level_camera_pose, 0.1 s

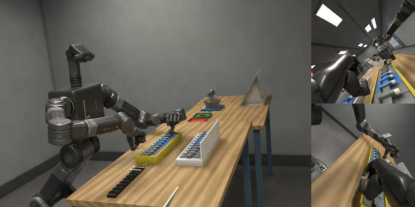R -154 529 1687, 5 99 14, 34 -15 93, 1, tips 18 34 106, 19 56 108, 7 44 67, -10 42 59, -22 41 54. L 22 477 1816, -22 57 -79, 15 82 55, 22, tips 17 -22 107, 17 -73 108, 7 -44 74, -10 -40 66, -21 -39 59. Base. Camera 580, -2 18 98, 99 11 0
R462632672505599514534485593001t500500500i500500500m500500500r500500500l500500500 L505619704478557421515582555022t500500500i500500500m500500500r500500500l500500500 B500500500

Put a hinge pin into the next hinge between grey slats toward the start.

R464633686504599511534488593000t501504498i501495498m500500497r500501498l500501498 Lm500501499l501500499
